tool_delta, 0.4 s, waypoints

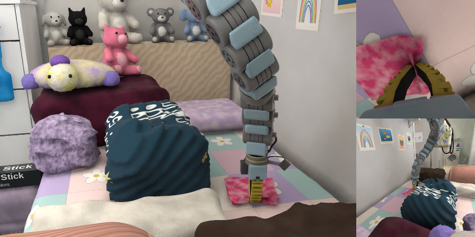R 230 573 974, 0 100 1, -6 1 -100, 1. Base. Camera 578, 0 30 95, 100 1 0

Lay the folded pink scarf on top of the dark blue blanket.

R500496488499500500499
